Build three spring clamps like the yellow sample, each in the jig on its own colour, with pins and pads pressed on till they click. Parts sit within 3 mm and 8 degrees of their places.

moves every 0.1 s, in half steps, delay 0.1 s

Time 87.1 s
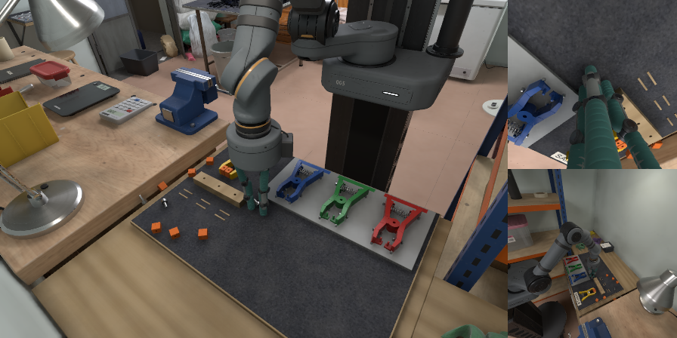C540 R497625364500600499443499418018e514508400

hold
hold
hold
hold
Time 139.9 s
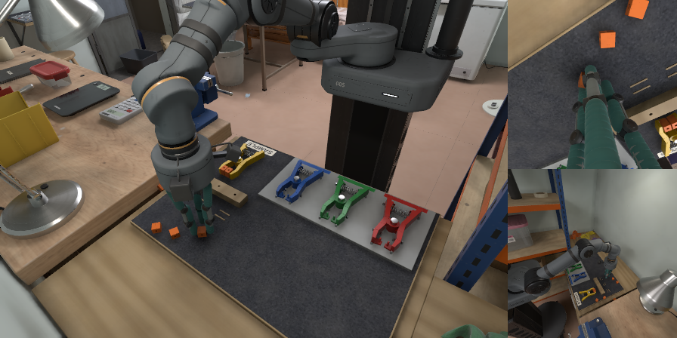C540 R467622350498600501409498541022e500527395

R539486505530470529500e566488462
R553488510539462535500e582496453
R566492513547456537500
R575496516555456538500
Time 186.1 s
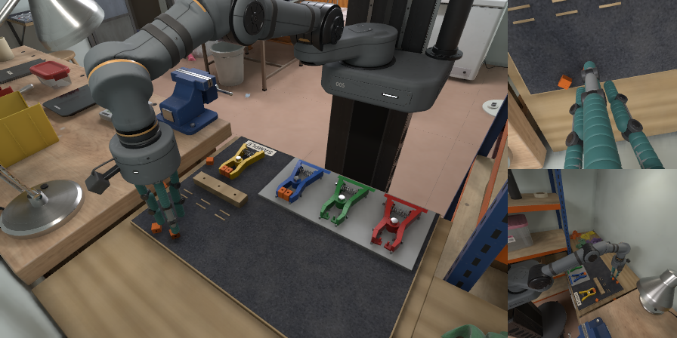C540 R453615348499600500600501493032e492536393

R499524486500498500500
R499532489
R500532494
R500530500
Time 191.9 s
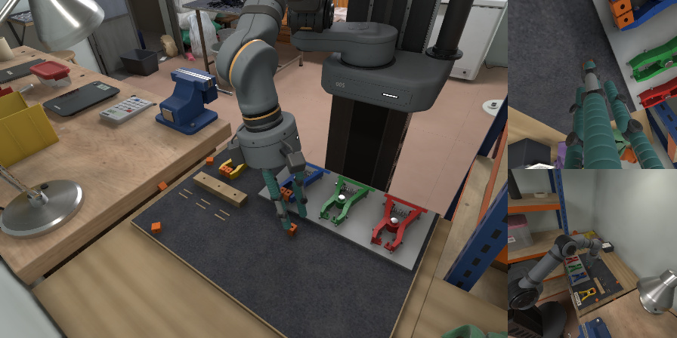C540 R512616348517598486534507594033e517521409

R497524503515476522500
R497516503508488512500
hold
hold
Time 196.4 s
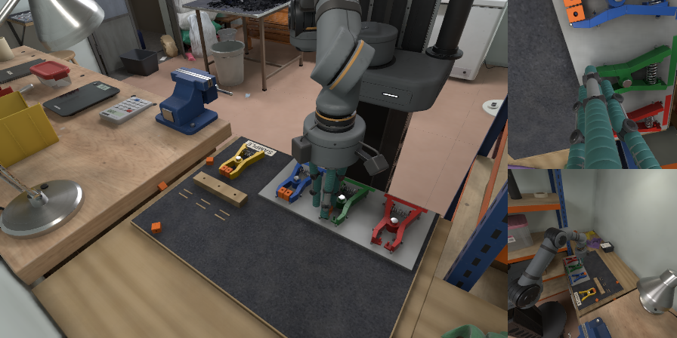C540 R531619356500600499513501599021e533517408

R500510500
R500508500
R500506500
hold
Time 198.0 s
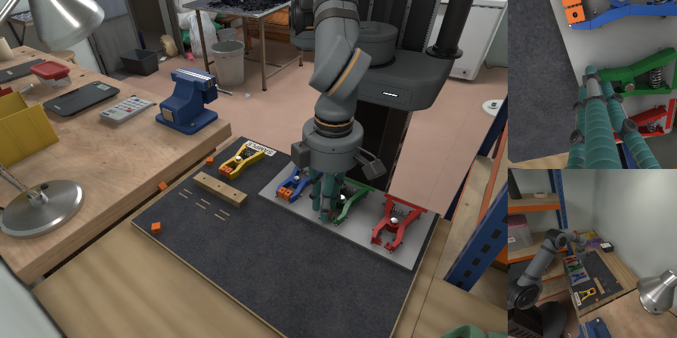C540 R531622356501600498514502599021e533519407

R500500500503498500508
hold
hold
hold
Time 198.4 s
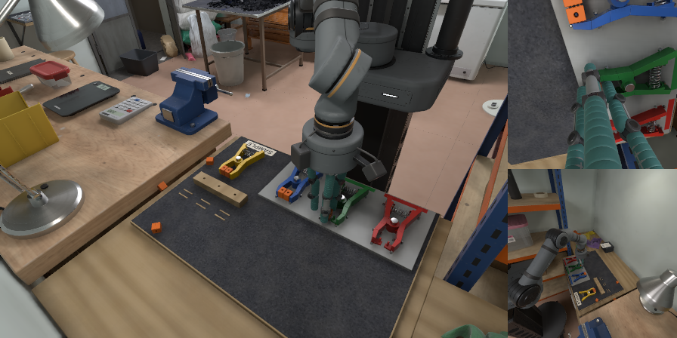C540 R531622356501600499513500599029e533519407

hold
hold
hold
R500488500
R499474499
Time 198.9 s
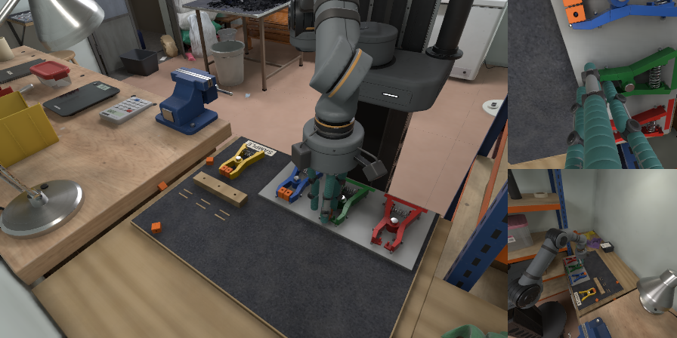C540 R531622356501600499513501599029e533519407

R500464500
R497462503500498500500
R480468517500482500500
R457480534500464500503
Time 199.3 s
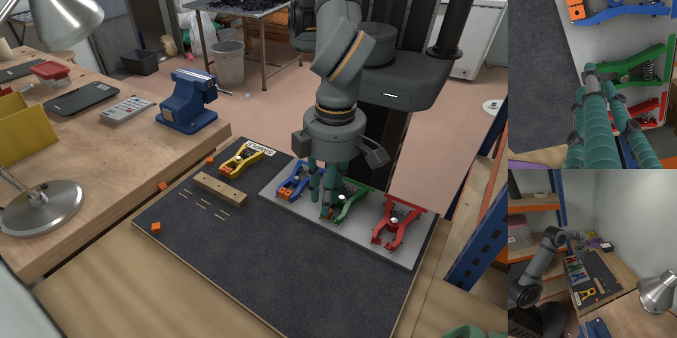C540 R531615356501600499512501599029e533514409

R434488553500458500500
R419490564500456500500e465486552
R410492570501456501500
R408496573501458501500
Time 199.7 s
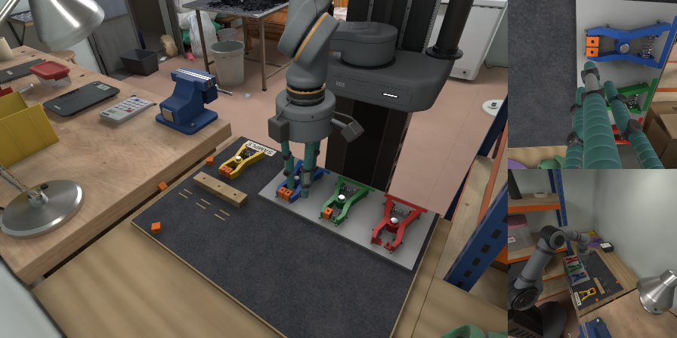C540 R515611368500600499478501598032e525509421

R406500572500460500500
R406502575501460499500
R406500575501460501500
R406502575501460501500
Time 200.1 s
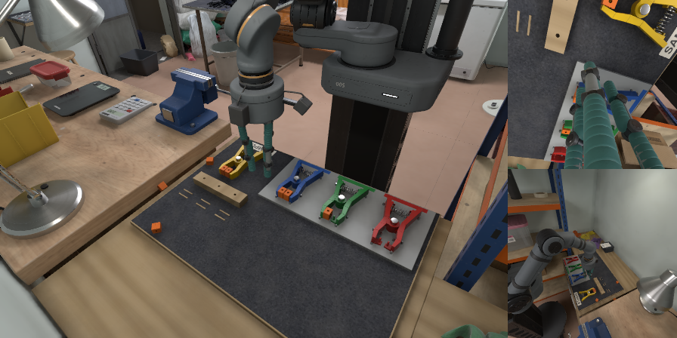C540 R497611382501600499453501588032e518507429

R406506575501460501500
R405508573501460501500
R414510566501460501500e459516533
R425512557501462501500
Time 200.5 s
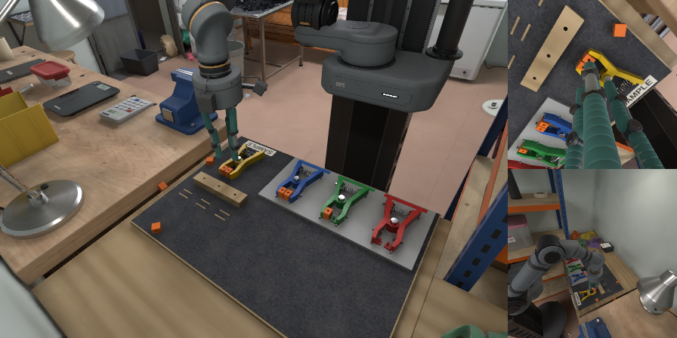C540 R477612399500600499429501571032e508507438

R446516543500470500500
R463518529499480501500
R481512515500490503500
hold
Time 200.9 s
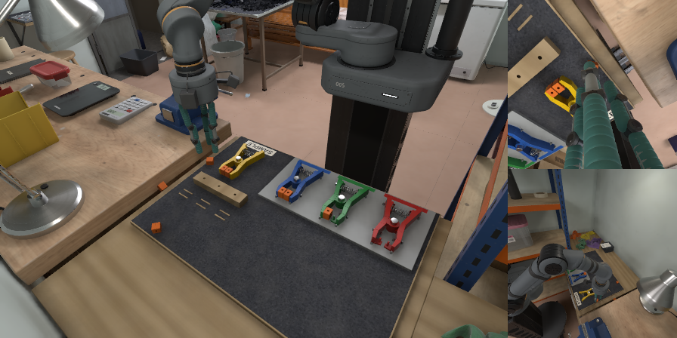C540 R464615409500600499415500552032e501511443

hold
hold
R503512505500498500500
R506524511500496500500
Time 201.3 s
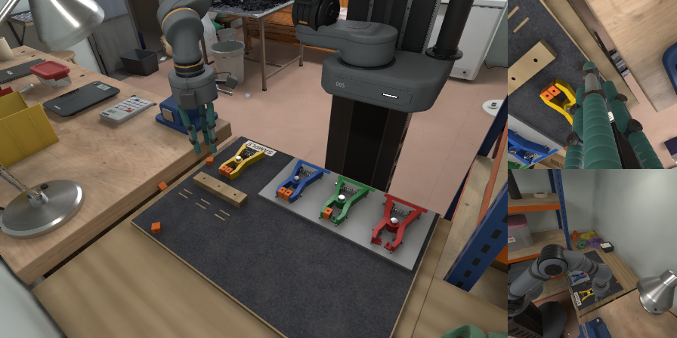C540 R463615409499600500415500552032e501511443

R506532508
R503532503
R500530500
R500526500
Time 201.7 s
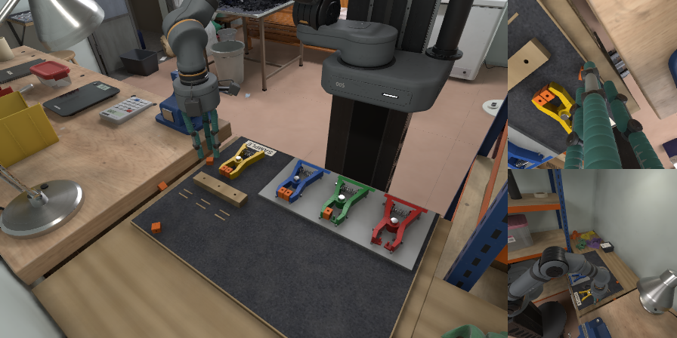C540 R464621411499600500414500550032e500513442

R500516500
R500508500
hold
hold
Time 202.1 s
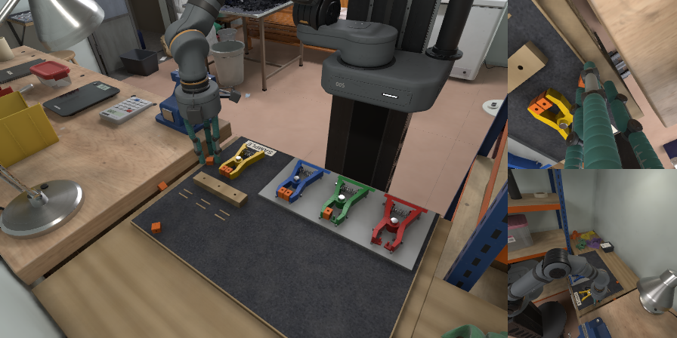C540 R464625411499600500414500550032e499515442

R500500500500500500477
hold
hold
hold
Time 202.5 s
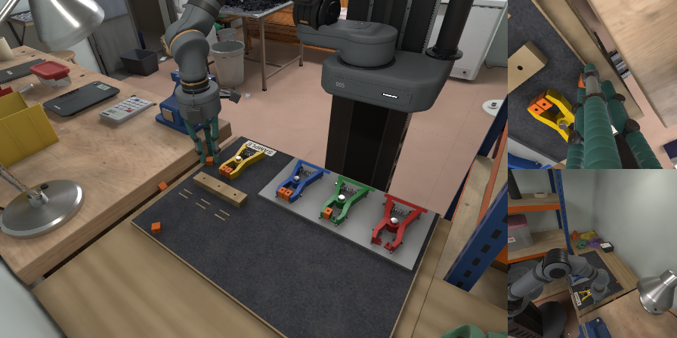C540 R464625411499600500414500550023e499515442

hold
hold
hold
hold
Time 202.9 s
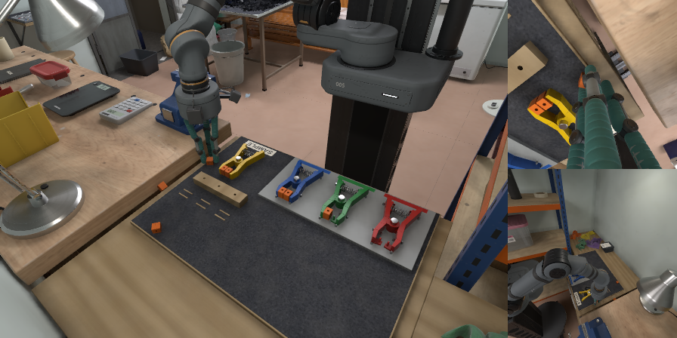C540 R464625411499600500414500550022e499515441

hold
hold
R500484500
R501470499500498503500
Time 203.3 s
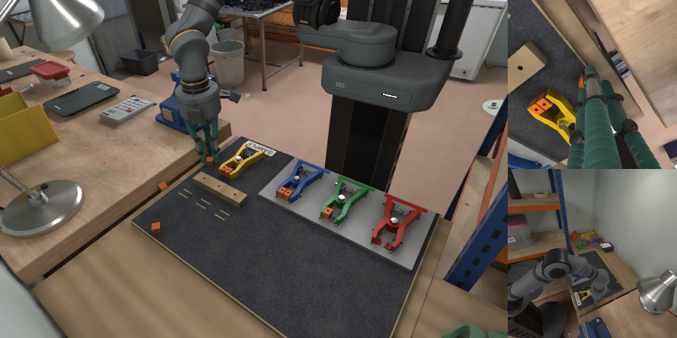C540 R464625411500600500414500550022e499515441

R508466491502486510500
R516468482505472518500
R529470464509462526500
R542472447512458529500e571480472
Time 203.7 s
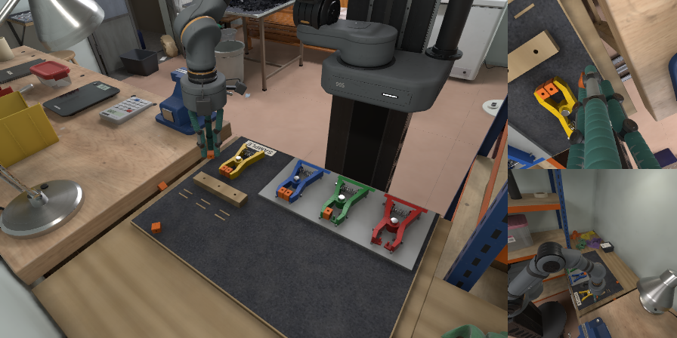C540 R467618408489599501408490537022e505510442

R554478430516454533500e574492453
R559484422520452534500e575502443
R563488414523452534500
R563494414525454533500
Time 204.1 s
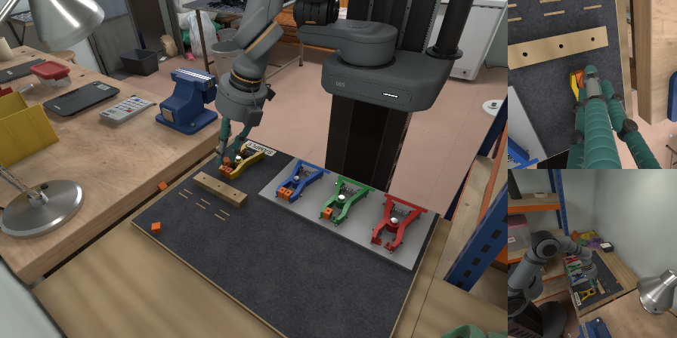C540 R479613392464593505407464501022e521507433

R564496410527456532500
R566500411529458531500
R566504411531460531500
R565508416534462531500
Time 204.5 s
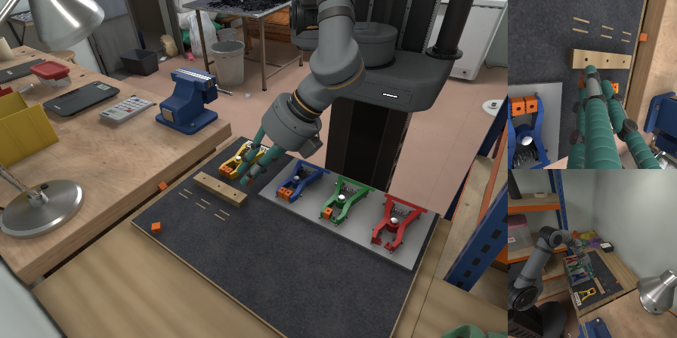C540 R493613373441580508423448463022e535513414

R563514414537464533500e578572395
R563518414539466532500e580584392
R557524425540470530500e577584402
R547528438538474526500
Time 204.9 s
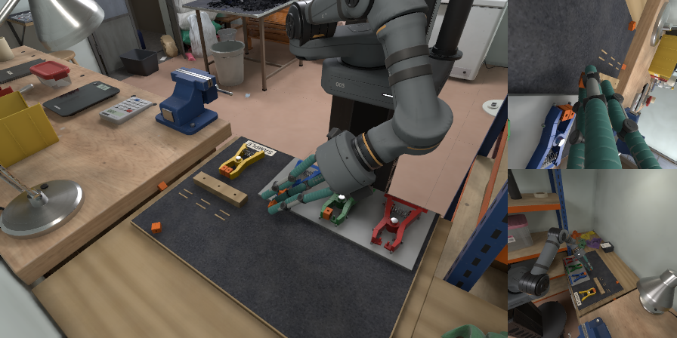C540 R508617353420559512453450427022e555533385

R532534461525482517500
R516536482512490508500
R504522496503496503500
hold
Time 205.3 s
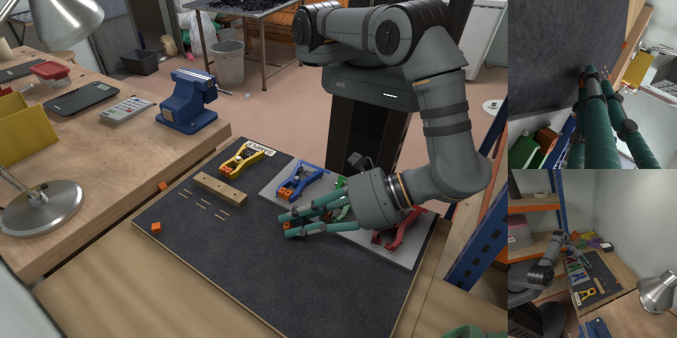C540 R513623347414550512463456418022e562543376

R501500499
hold
R500500500500500500510
R500500500500500500508
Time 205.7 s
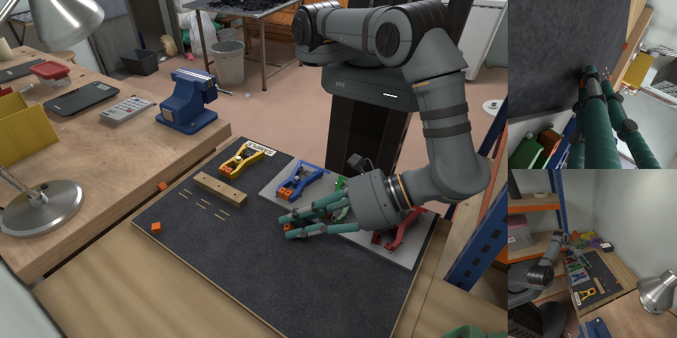C540 R513623347414550511463456418022e562543376

hold
hold
hold
hold
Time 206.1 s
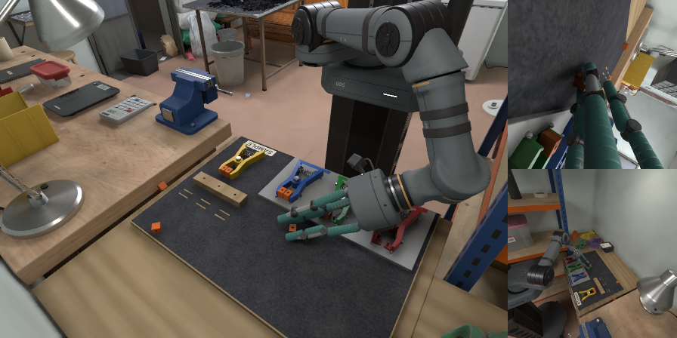C540 R513623347414550511464456418030e562543376

R500488500
R500476500503498497500
R500474500510492485500
R500478500518486471503
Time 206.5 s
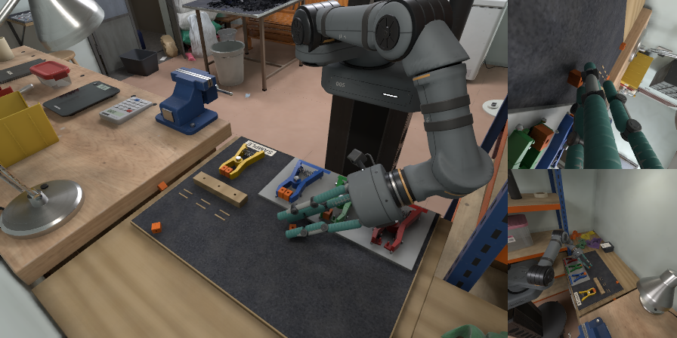C540 R513620347415552511464458417030e562541377

R501480501525478458500
R504482501528468450500
R506486500528460442500
R507492498528454436500
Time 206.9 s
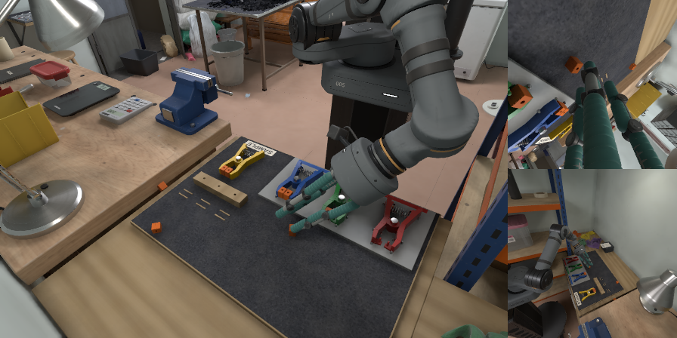C540 R514616347434575508473486405033e553525384

R507500498525446433500e420446544
R508506500519444434500
R506510500511446440500
R505516497504452447500
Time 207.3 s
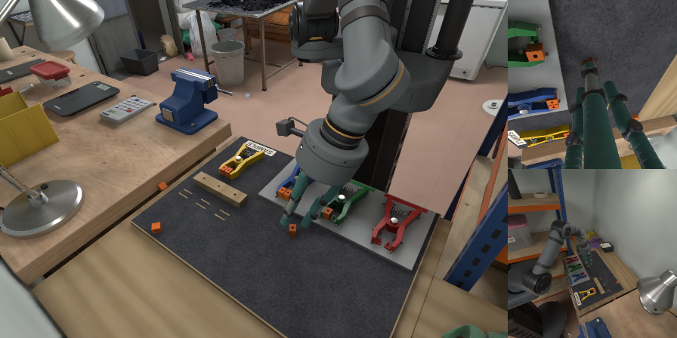C540 R515616347474597503512507401033e537513393

R503522497499464462500
R501524499497476473500
R501516501498488487500
R500506500498496496500
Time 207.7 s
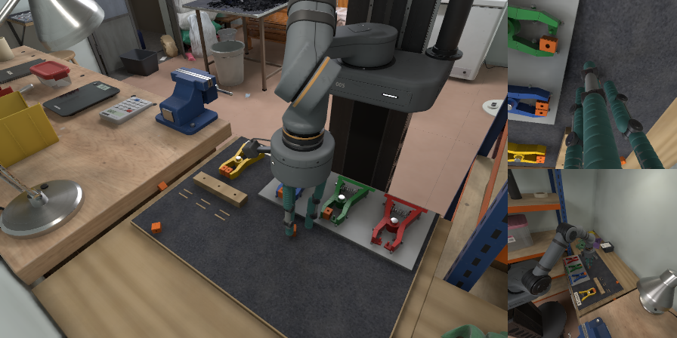C540 R515620347499600499537500407033e525514395

hold
hold
R501508499
R504516498
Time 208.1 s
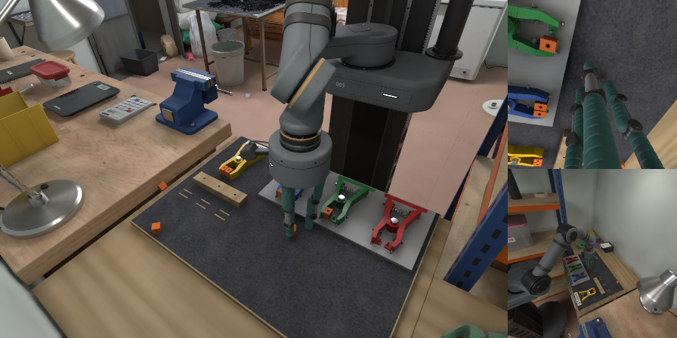C540 R516621346499600499538499407033e525514395

R504518498
R500512500
R500506500
R500504500
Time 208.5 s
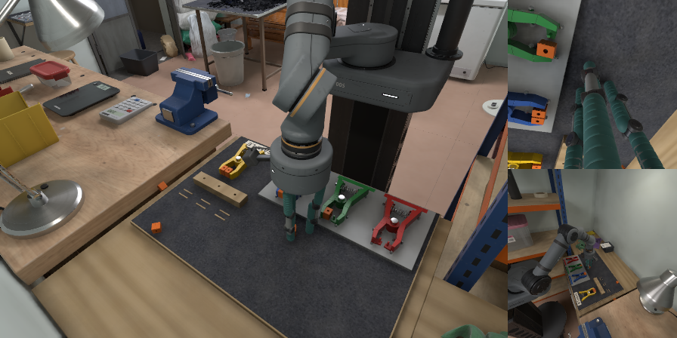C540 R516624346499600499538499407033e525516394

hold
hold
R500500500500500500476
hold
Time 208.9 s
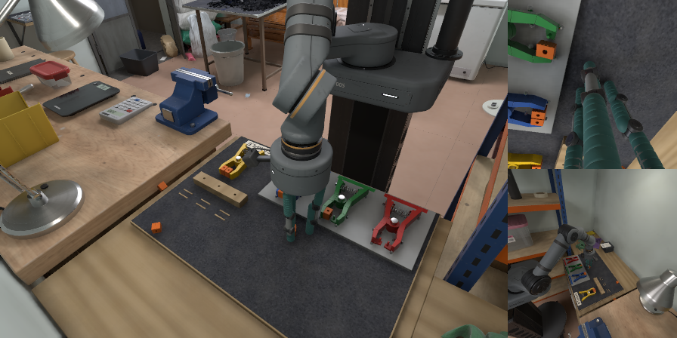C540 R516624346499600499538499407033e525516394

hold
hold
hold
hold
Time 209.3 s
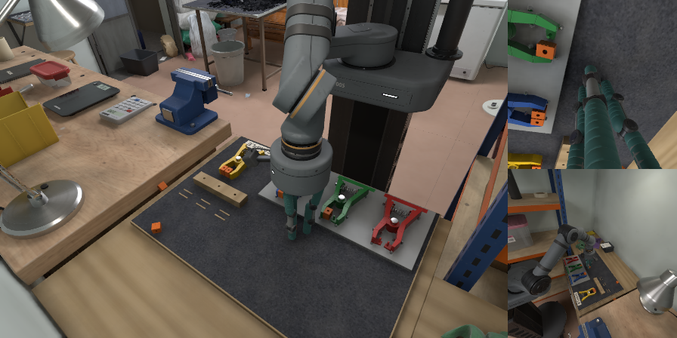C540 R516624346499600499538499407022e525516394

hold
hold
hold
hold
